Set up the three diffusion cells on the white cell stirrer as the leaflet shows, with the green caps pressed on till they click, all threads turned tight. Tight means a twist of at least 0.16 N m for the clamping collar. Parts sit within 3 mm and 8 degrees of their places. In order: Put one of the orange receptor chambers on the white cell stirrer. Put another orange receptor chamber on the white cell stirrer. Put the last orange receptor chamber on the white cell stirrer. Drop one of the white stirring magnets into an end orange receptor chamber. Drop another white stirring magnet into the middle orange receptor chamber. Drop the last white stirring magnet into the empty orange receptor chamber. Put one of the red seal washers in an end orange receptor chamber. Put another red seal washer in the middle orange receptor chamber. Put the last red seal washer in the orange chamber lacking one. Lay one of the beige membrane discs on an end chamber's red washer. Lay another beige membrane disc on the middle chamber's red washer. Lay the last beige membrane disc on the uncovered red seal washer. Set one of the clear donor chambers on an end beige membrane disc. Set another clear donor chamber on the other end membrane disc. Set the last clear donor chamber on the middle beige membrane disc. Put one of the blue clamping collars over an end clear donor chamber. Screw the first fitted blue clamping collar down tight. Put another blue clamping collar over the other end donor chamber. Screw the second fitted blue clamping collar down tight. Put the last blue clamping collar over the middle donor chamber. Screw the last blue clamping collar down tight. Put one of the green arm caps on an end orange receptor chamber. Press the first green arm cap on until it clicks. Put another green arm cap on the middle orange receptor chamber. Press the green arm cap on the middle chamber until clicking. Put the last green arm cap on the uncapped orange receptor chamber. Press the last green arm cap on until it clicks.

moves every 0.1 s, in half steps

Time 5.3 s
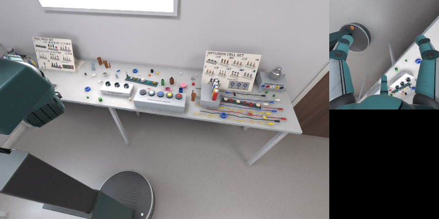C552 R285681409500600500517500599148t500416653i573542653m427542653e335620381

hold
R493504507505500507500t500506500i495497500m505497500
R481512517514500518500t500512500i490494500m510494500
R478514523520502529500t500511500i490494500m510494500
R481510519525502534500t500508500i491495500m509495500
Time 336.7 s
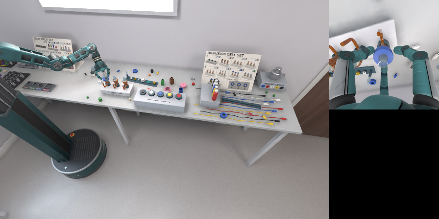C552 R363718501499600500436499577052t500465653i530517652m471517652e305659471

R500500500500390500500
R501500498500390500500
R501500498500392500500
R499500497501392498500
R499500497501394498500
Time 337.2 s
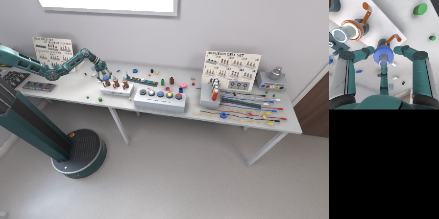C552 R363718501500600500401500490053t500465653i530517652m470517652e296670460

R501500498501426498500
R503500499501466498500
hold
R500500500
Rt500503499i499499500m501499500
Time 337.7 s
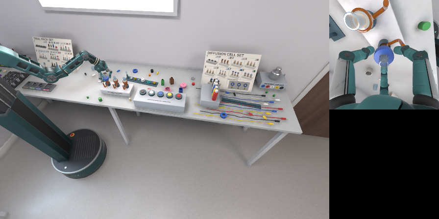C552 R363718501500600500406500466053t500465653i530517652m470517652e294672456

R498500499499504502500t500506499i496498500m504498500
R498500499499508502500t500506500
R500500500499538502500t500505500i496498500m504498500
R500500500500578500500t500499500i501500500m501499500
R499502502500604500500t500503498i495497498m505497498
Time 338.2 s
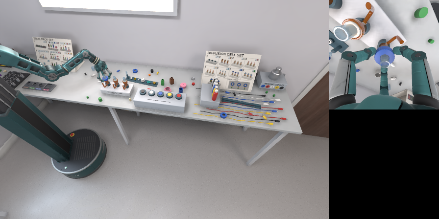C552 R363718501499600500400499503046t500469653i528516653m473516653e295671459

R499502502498612499500t500508497i490494496m509495496
R501500503498612499500t500511496i487492495m512493495
R502498501500612500500m511494496
R500498500500612500500t500510497
R500498500500610500500
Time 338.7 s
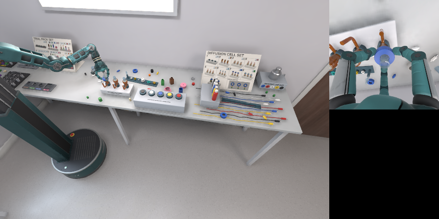C552 R363719501500600500448499585042t500471652i526515652m475514651e304660470

R500498500498602499500
R502498501498594499500
R500498500499578502500
R498498499499546502500
R499498497500516500500
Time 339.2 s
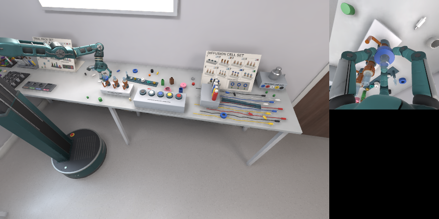C552 R363718501500600500509500600042t500471652i526515652m475514651e317641478

hold
hold
hold
hold
R500500500500498500500t500509497i489493496m509494497
R500500500500496500500t500504499i495497499m504497499
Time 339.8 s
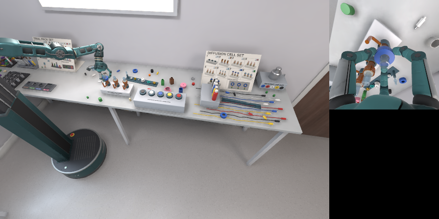C552 R363718501500600500508500600042t500471652i526515652m475515652e317642478

R498498499500496500500t500499500i501500500m499500500
R498498499500496500500t500499500
R500500500500494500500t500499500i501501500m499501500
R500500500500488500500t500498500i502501500m498501500
R500500500500458500500t500498500
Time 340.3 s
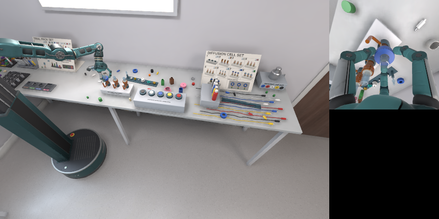C552 R363718501500600500502500600047t500468653i529517652m473516652e315644477

R500500500500424500500
R498500499500402500500t500499500
R498500499500394500500t500499500
R498500499500390500500m499501500
R498500499500390500500t500499500
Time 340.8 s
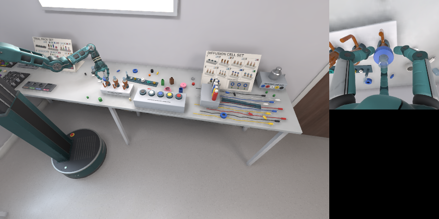C552 R363718501499600500428499570051t500466653i530517652m471516652e302662469

R499500497501390498500
R501500498501392498500
R501500498500392500500
R500500500500394500500m499500500
R501500498501426498500
